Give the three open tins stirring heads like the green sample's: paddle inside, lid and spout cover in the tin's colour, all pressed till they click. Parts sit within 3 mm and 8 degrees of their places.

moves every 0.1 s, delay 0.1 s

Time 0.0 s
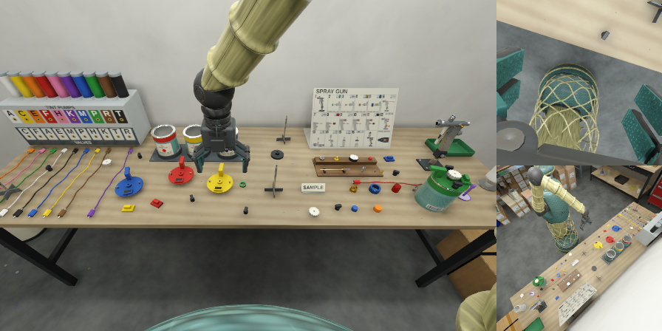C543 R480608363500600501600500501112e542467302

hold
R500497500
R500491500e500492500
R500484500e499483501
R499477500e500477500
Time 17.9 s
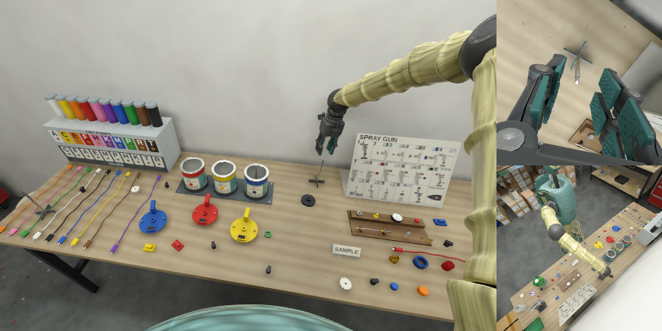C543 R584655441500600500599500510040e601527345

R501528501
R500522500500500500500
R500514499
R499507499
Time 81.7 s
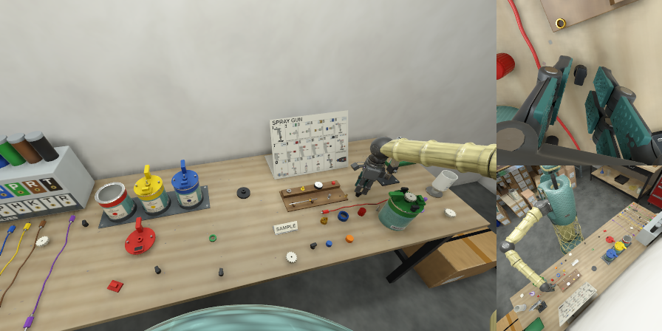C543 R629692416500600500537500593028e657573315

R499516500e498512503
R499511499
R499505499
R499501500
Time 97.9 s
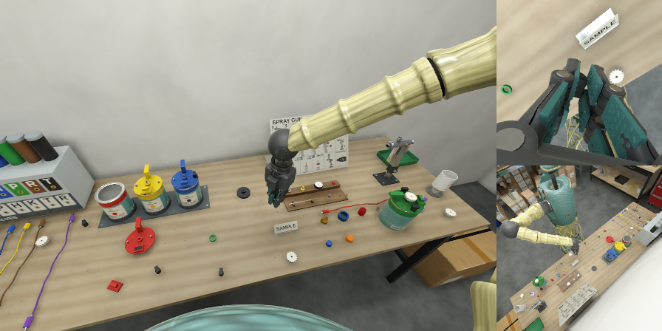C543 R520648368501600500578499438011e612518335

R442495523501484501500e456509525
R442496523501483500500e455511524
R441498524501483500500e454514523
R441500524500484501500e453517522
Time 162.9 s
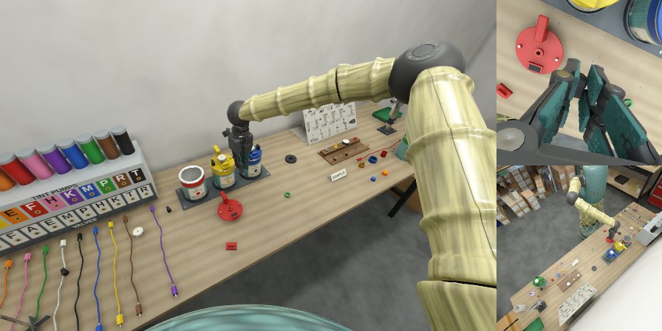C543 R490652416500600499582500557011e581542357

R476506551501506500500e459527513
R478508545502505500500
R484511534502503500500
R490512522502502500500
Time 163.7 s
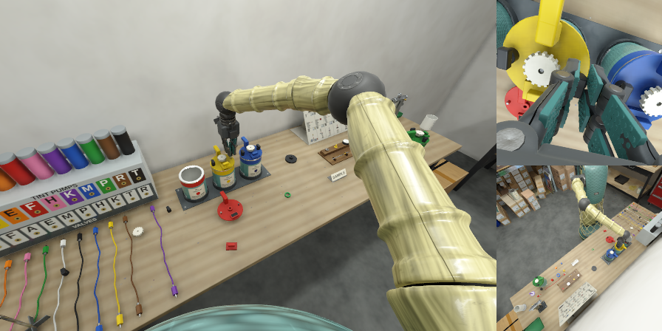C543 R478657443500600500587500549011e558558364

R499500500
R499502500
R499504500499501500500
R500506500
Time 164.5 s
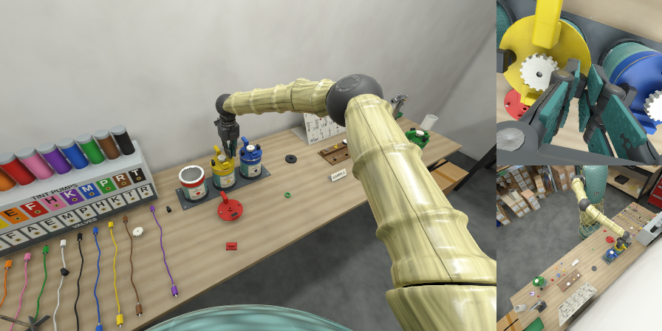C543 R477660443500600500588500548011e557559364

R500506500
R500506500
R500505500e501506501
R500506499
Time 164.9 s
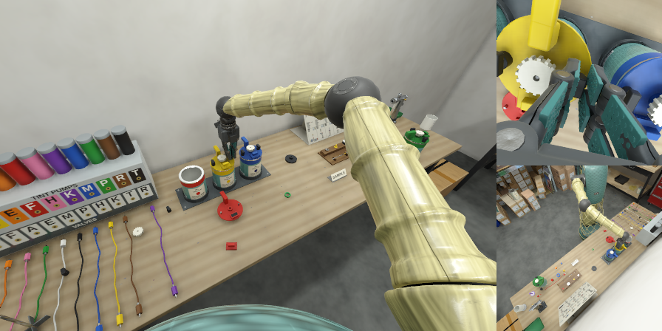C543 R477662443500600500588500548011e557561364

R500509500
R499511500500500500500
R499514500
R499516500
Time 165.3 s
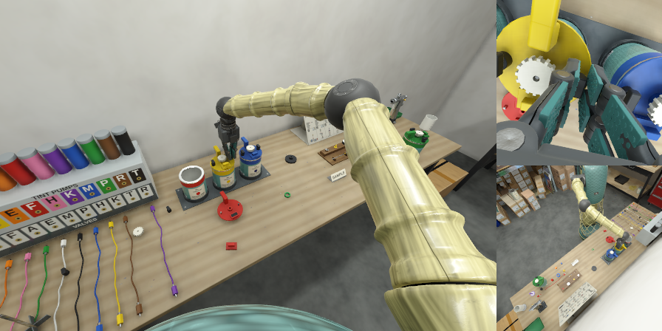C543 R477663444500600500588500548011e557562365

R499517500
R499520499
R499522499
R499524500
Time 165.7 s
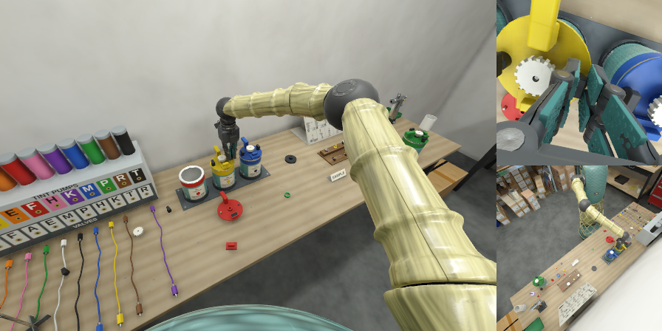C543 R477663444500600501588500548011e556562365

R499503501
hold
R500503501
hold
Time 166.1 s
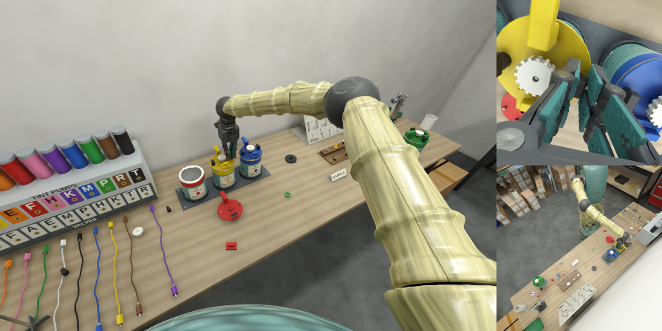C543 R477662443501600500588500548011e556560364

hold
hold
R500501501
hold
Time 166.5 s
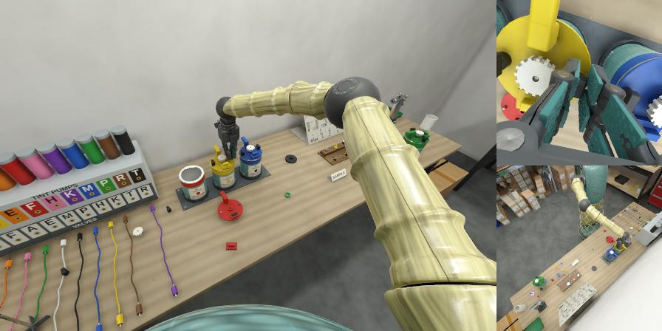C543 R477663443500600500588500548011e557561364

hold
hold
R500501500500500500510
R500501500500500500505
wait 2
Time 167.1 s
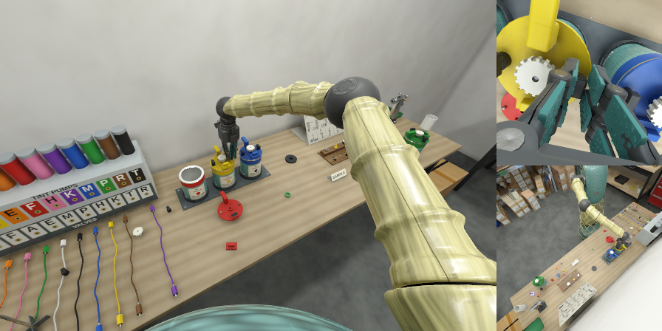C543 R478663443500600500588500548017e557561364

hold
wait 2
R499489499
R497478496500499500524
R487472487500497500500
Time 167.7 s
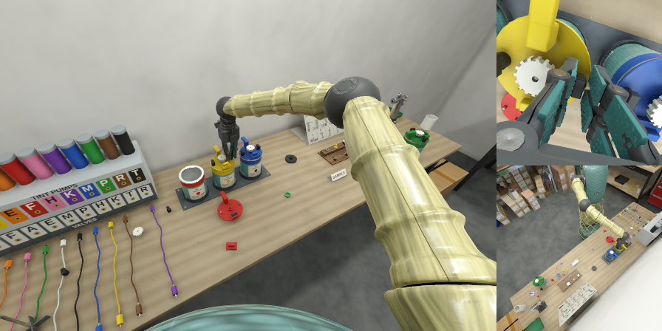C543 R477662443500600500588500548016e557560364

R475475476500494500500e497481496
R464481467500492500500e491484497
R457488461500490500500e485486497
R455492460500489500500e481488497
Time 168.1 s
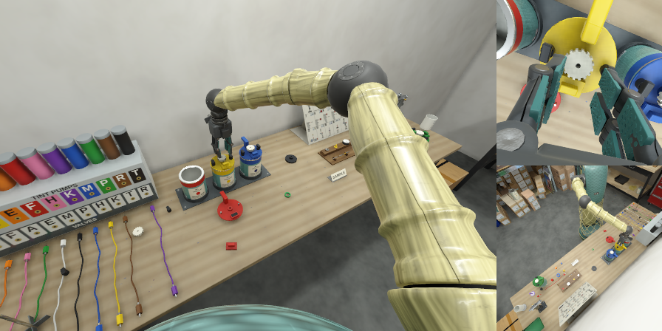C543 R468651434500600500584500555040e555551363

R457495460499489500500e479492498
R462498465499490500500e480495498
R466500469500491500500e481497498
R464501466500490500500
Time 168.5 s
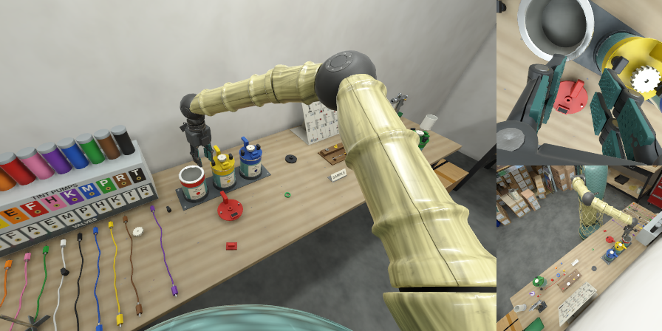C543 R450649417500600500574499568040e547547361

R459500462499489501500
R455501459499489501500e472500497
R454503458500489500500e469502496
R458505461500490500500e469502495
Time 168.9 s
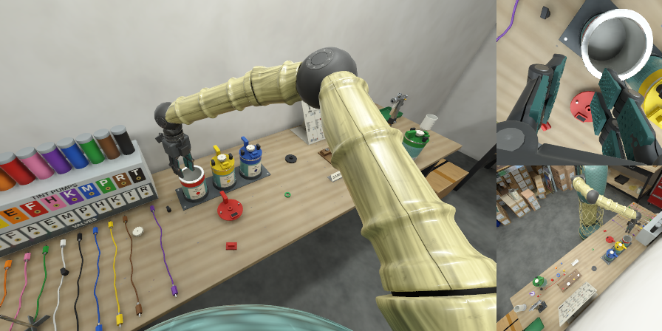C543 R432649401500600500562500578040e536545360

R462507465500492500500e470504495
R472508474500494500500
R482510483500496500500
R492507492
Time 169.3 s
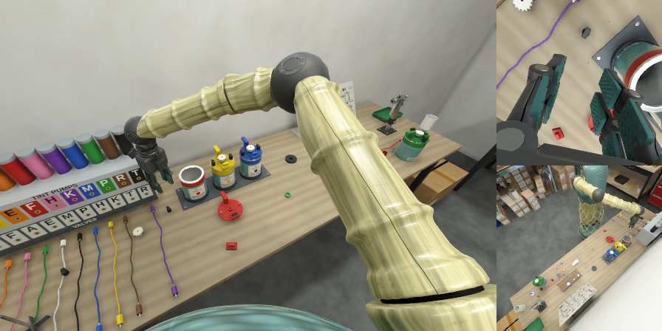C543 R416653386501600500551499586040e522547358

hold
hold
B500500501
B500500508
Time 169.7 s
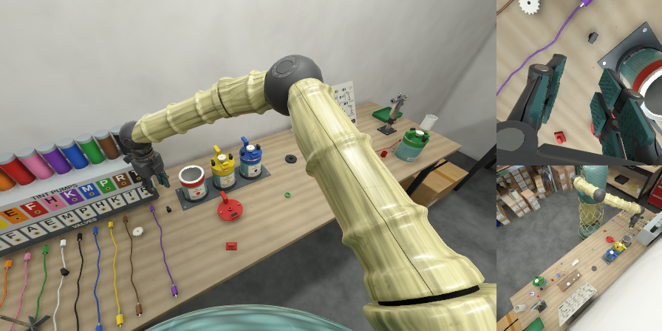C543 R414654384500600500551499586040e521548357

B499500520
R498500499 B499500534
B498500547
R497500499500499500500 B498500559
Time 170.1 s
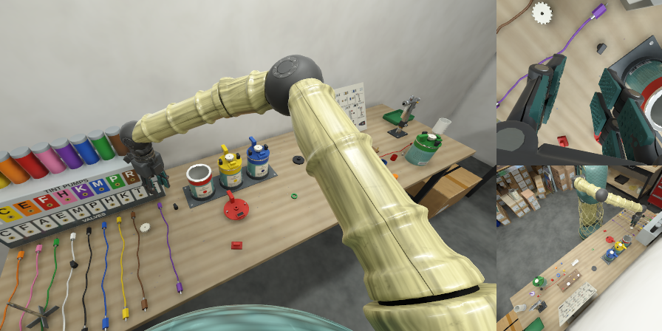C543 R414654384500600500551500586040e518548358

B497500566
R499500499500500500500 B497500572
B497500574
B497500573
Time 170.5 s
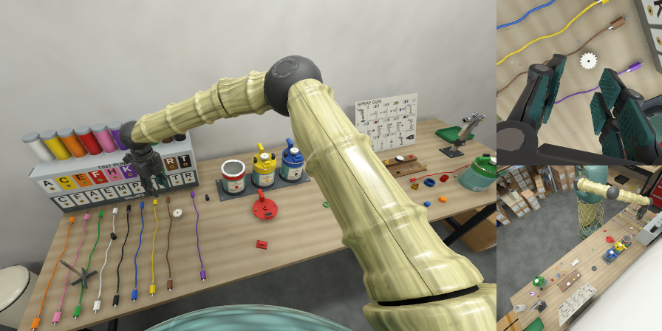C543 R414654384500600500550500587040e521548357

B497500569
B498500562
B498500552
R501500501 B498500539
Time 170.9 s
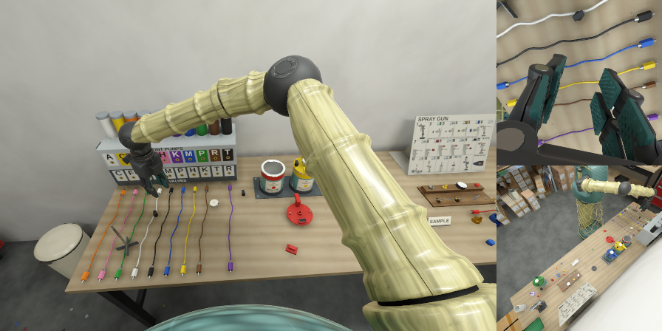C543 R414654384500600500550500587040e518548357

R502499501 B499500526
R502499500 B500500511
R503500501
R502500501
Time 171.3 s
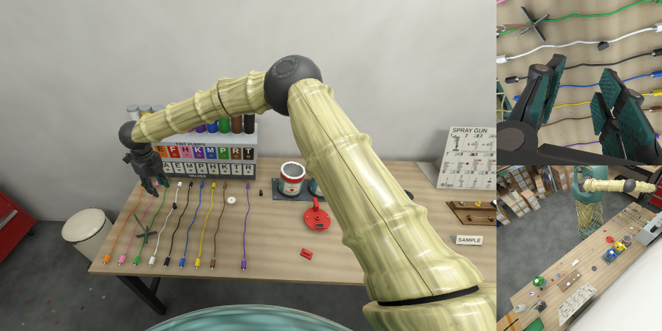C543 R414654384500600500550500587040e521548357

hold
hold
hold
hold
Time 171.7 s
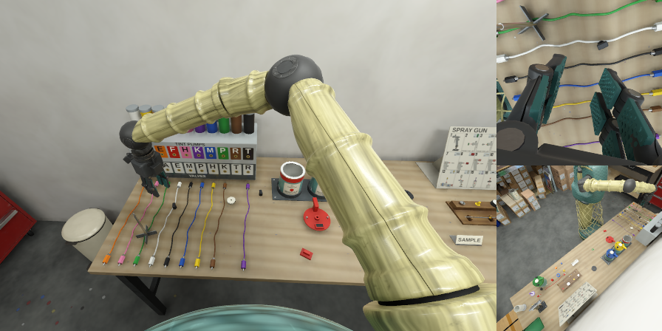C543 R414654384500600500550500587040e521548357

R492500493
R481499486500501500500
R470499477
R464499473500502500500e470503491
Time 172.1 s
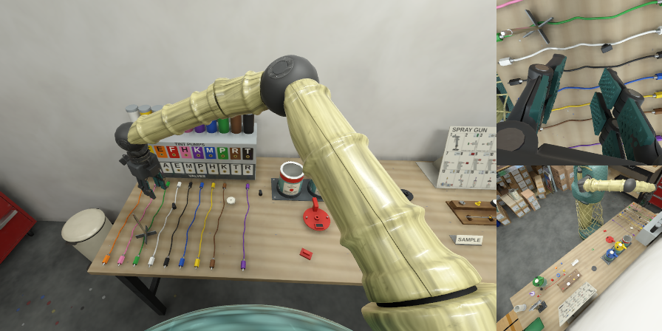C543 R410654381500600500551500586040e517548356

R463499471500502500500e469505490
R466499474500502500500e470503489
R472499479e476501490
R480500485e484502493
